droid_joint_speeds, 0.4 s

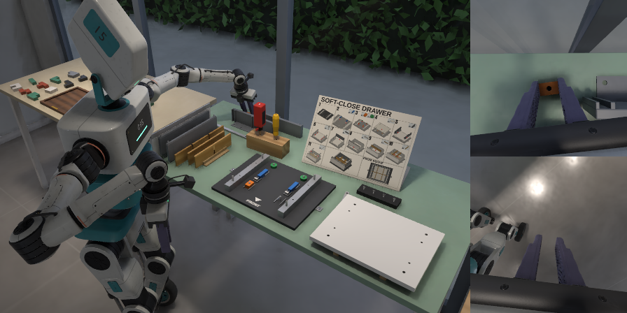R joints 114 82 -92 123 -75 106 29, 330 -361 213, 0 0 -100, 25 -97 0, 25. L joints 54 78 -66 48 78 -60 -138, 392 803 8, 14 34 -93, 93 -37 0, 33. Torso joints 397. Base. Camera 679 -1109 1027, -16 82 -56, 99 17 -4

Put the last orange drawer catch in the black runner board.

[0.00, 0.00, 0.00, 0.00, 0.00, 0.00, 0.00, 0.81, 0.06, 0.05, 0.03, 0.07, -0.04, -0.09, 0.01, 1.00, 0.000, 0.000, 0.000, 0.000]
